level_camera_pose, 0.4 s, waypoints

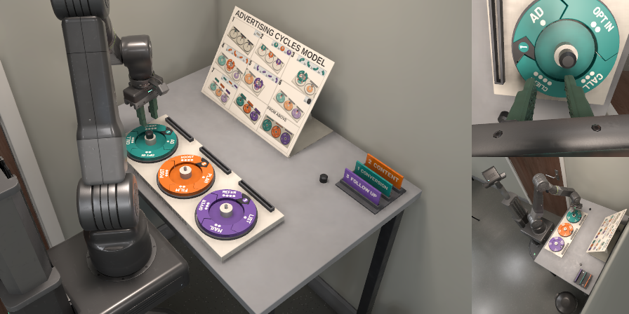R -254 944 1181, 1 100 0, -63 1 -78, 34. Base. Camera 1040, 0 68 73, 100 0 0
R437736545501600500437501422034 B500500500

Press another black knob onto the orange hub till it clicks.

R432743584500600500437500422040
